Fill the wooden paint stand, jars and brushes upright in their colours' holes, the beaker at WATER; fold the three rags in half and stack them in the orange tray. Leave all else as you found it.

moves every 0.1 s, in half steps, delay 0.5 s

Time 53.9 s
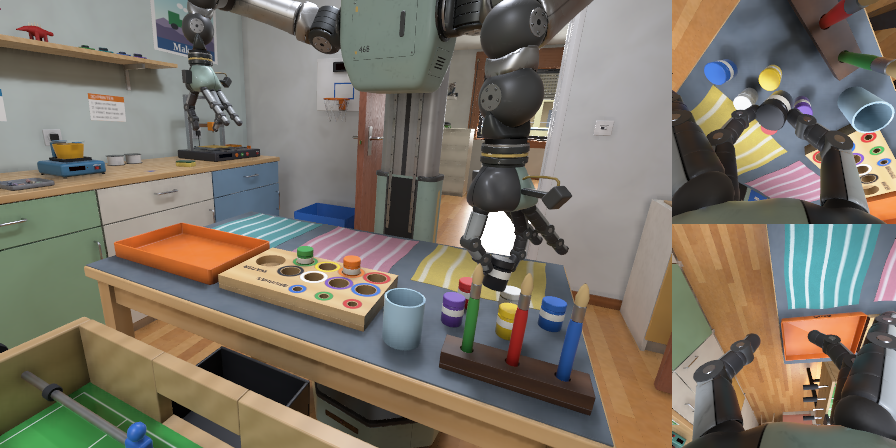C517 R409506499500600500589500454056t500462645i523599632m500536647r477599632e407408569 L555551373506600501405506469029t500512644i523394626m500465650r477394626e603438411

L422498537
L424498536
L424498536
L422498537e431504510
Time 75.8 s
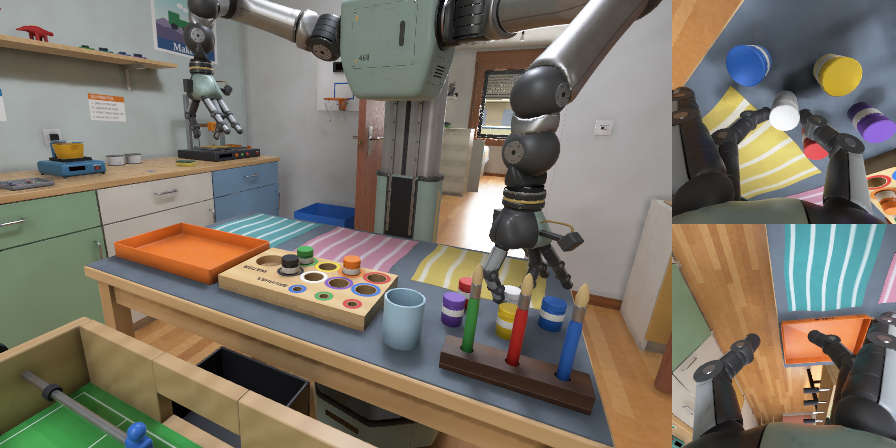C517 R409512499500600500589500454056t500462645i523599632m500536647r477599632e407413569 L573569385505600501405505469029t500525645i523405635m500479646r477405635e617447415

hold
Li500497498r500497498
hold
Li500497498r500497498
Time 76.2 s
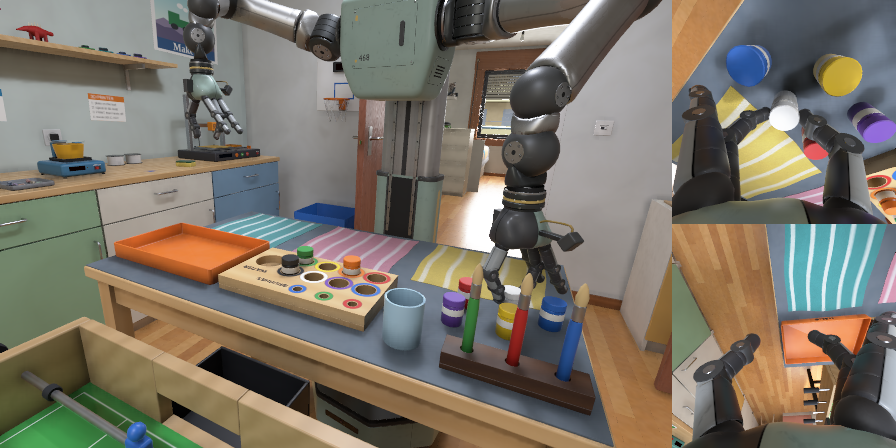C517 R409512499500600500589500454056t500462645i523599632m500536647r477599632e407413569 L573569385505600501405505469029t500524645i523414642m500478646r477414642e617447415

Li500497498r500497498
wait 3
L500492502
L500484502
L500472502
L501462504
L501448504
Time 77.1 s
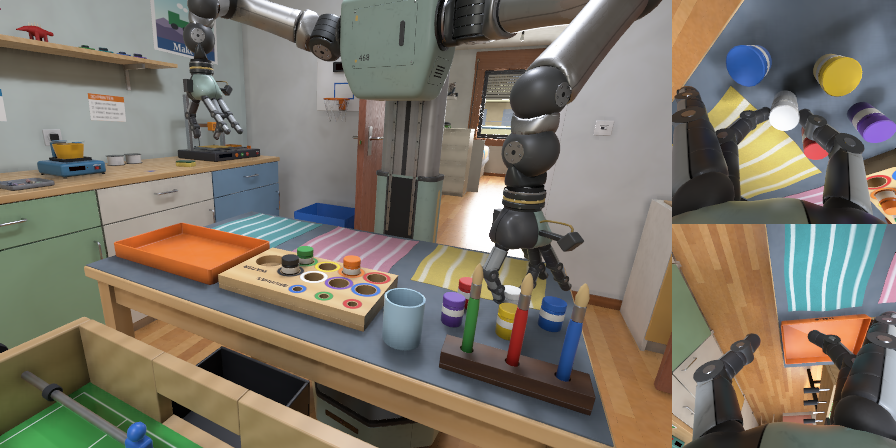C517 R409512499500600500589500454056t500462645i523599632m500536647r477599632e407413569 L573569385505600501405505469029t500524645i523406636m500478646r477406636e617447415

L495440503
L475444505
L451454512
L430472517
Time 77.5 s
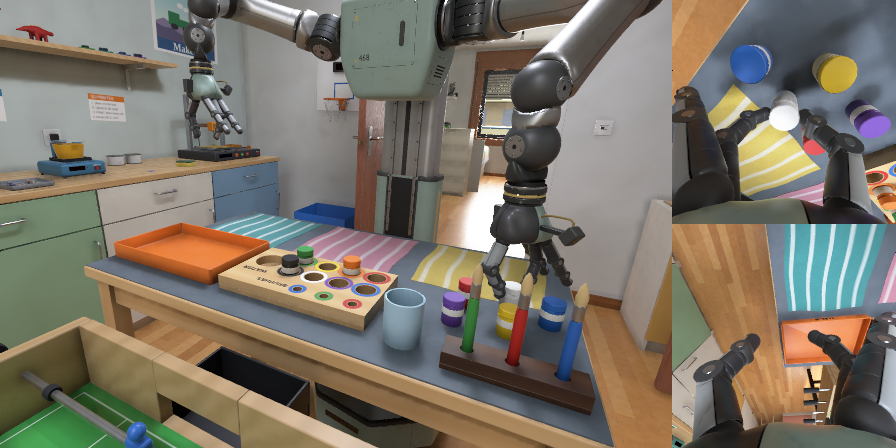C517 R409512499500600500589500454056t500462645i523599632m500536647r477599632e407413569 L573566385505600501405505469029t500524645i523406636m500478646r477406636e618445416

L420490519
L414498520
L416498520
L419498521e422500480
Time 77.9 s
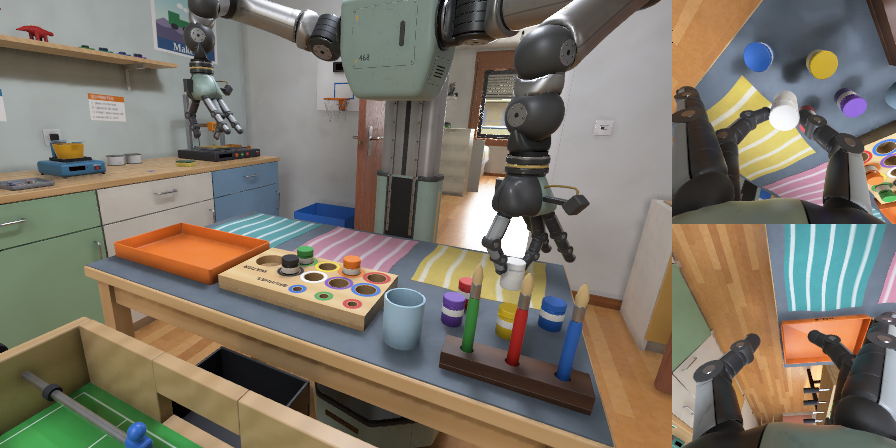C517 R409511499500600500589500454056t500462645i523599632m500536647r477599632e407413569 L571554386505600501405505468029t500524645i523406636m500478646r477406636e621441417

L416496520
L416496520
L418498519
L416498520
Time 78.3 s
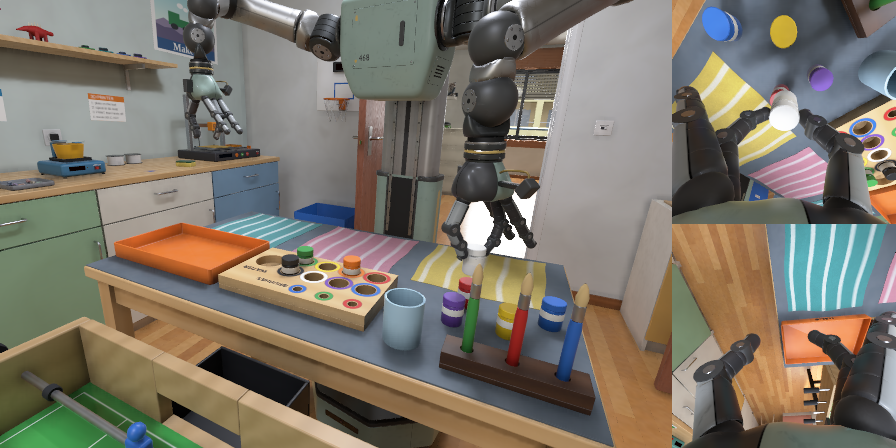C517 R409512499500600500589500454056t500462645i523599632m500536647r477599632e407413569 L555551389505600501405505469029t500524645i523406636m500478646r477406636e610441413

L418498519
L418498519
L416498520
L418498519
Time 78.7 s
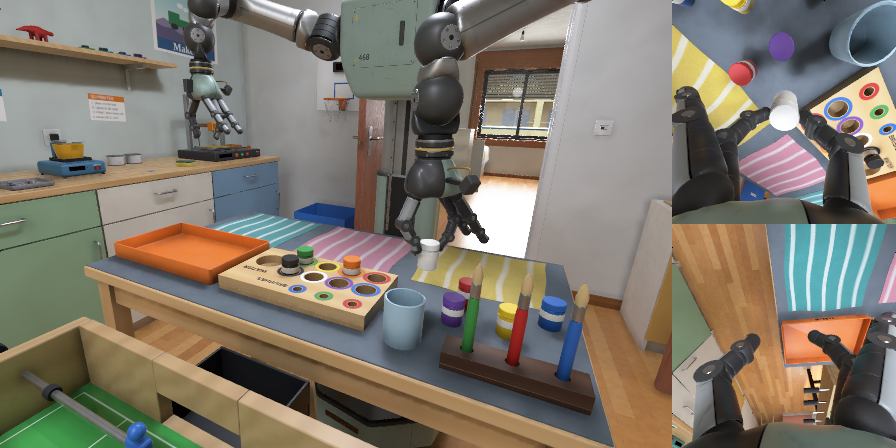C517 R409512499500600500589500454056t500462645i523599632m500536647r477599632e407413569 L537551393505600501405505468029t500524645i523406636m500478646r477406636e595441410

L418498519
L420498519
L422500518
L436512515
